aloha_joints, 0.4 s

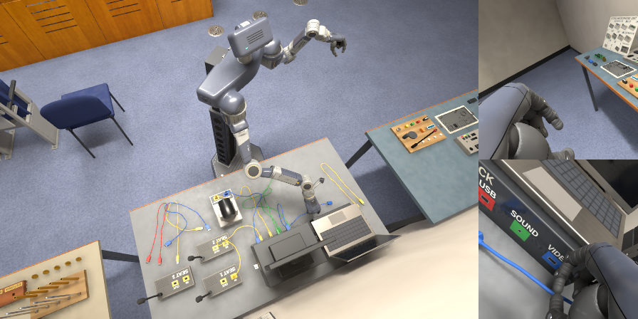R joints 34 54 -77 48 21 -52 62, 653 -316 52, 0 0 -100, 85 -52 0, 0, tips 19 39 107, 22 53 108, 6 45 63, -10 42 56, -22 42 51. L joints 80 60 -31 120 40 -102 43, 412 471 475, 47 2 -88, -61 -72 -34, 14, tips 15 -27 124, 15 -67 125, 6 -43 74, -10 -40 66, -22 -39 60. Torso joints 709. Base. Camera 438 -821 1477, -20 38 -90, 89 47 0
[1.388, 1.053, -0.541, 2.103, 0.700, -1.775, 0.754, 0.14, 0.015, -0.027, 0.124, 0.015, -0.067, 0.125, 0.006, -0.043, 0.074, -0.010, -0.040, 0.066, -0.022, -0.039, 0.060, 0.589, 0.936, -1.342, 0.834, 0.364, -0.912, 1.080, 0.00, 0.019, 0.039, 0.107, 0.022, 0.053, 0.108, 0.006, 0.045, 0.063, -0.010, 0.042, 0.056, -0.022, 0.042, 0.051, 0.709, 0.000, 0.000, 0.000]

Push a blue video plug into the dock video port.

[1.389, 1.053, -0.540, 2.105, 0.701, -1.776, 0.754, 0.14, 0.014, -0.027, 0.125, 0.015, -0.067, 0.125, 0.007, -0.044, 0.074, -0.010, -0.040, 0.066, -0.021, -0.040, 0.059, 0.647, 0.910, -1.357, 0.918, 0.337, -0.946, 1.086, 0.01, 0.019, 0.048, 0.102, 0.020, 0.045, 0.103, 0.007, 0.044, 0.063, -0.010, 0.043, 0.056, -0.022, 0.042, 0.051, 0.709, 0.000, 0.000, 0.000]
